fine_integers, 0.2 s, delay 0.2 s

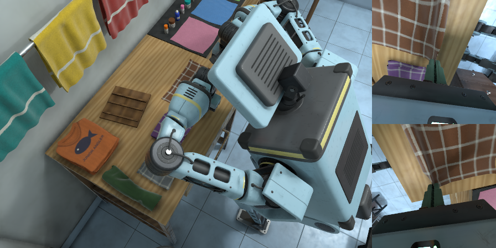R 456 -189 858, 2 0 -100, 100 0 2, 3. L 431 41 860, 3 -1 -100, -100 0 -3, 2. Base. Camera 180 563 1811, 26 -40 -88, -86 -51 -2
45633,-18943,85808,22091,22099,182,350,43130,4058,86022,-22090,22057,-443,250,0,0,0

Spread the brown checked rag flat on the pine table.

44252,-18954,85557,22215,22208,-57,408,41629,4145,85709,-22222,22183,-146,389,-1,-2,0
